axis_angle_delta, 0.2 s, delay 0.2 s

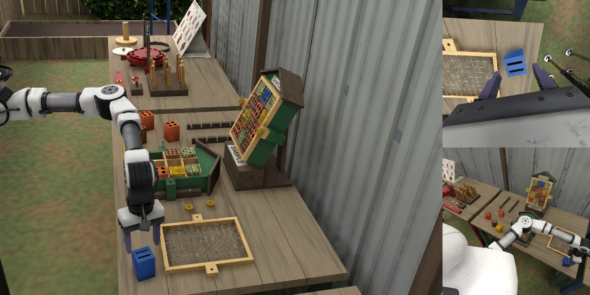R 443 -563 875, 0 0 -100, -99 12 0, 67. Base. Camera 37 -1408 1730, 53 68 -51, 81 -58 6

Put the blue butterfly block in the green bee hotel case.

position: 0.2 0.3 -3.4; rotation: 0.67 0.19 -0.72 0.7
